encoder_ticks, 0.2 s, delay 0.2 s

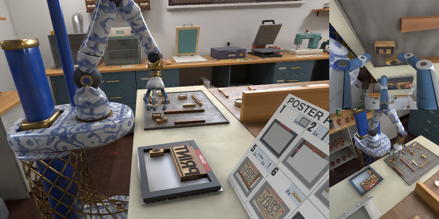R joints -9 18 20 132 -31 50 93, 338 58 70, -7 -37 -93, 77 -61 19, 69, tips 0 -42 147, 37 21 147, -37 21 146. Torso joints 573. Base. Camera 298 -879 452, 8 92 -39, 99 -11 -4
1944,2258,2273,3551,1694,2612,3107,69,0,-42,147,37,21,147,-37,21,146,573,0,0,2048

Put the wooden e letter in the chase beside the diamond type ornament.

1927,2306,2253,3557,1654,2568,3152,65,0,-39,147,34,19,147,-35,20,147,573,0,0,2048
